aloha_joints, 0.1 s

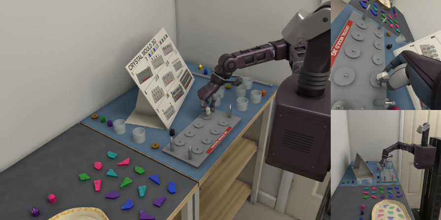R joints 83 77 -92 120 94 -48 -17, 416 -212 52, 0 -1 -100, 55 84 0, 6, tips 13 26 105, 13 51 106, 6 38 52, -8 35 47, -18 35 43. Torso joints 617. Base. Camera -2 722 759, 46 -69 -57, -85 -52 -6
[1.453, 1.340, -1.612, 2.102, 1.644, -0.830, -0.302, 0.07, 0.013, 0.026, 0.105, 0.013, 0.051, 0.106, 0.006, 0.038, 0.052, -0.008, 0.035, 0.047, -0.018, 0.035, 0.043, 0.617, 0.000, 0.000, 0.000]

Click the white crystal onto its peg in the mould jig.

[1.443, 1.336, -1.616, 2.095, 1.639, -0.820, -0.307, 0.00, 0.014, 0.037, 0.101, 0.014, 0.041, 0.102, 0.006, 0.038, 0.052, -0.008, 0.035, 0.048, -0.018, 0.035, 0.043, 0.617, 0.000, 0.000, 0.000]
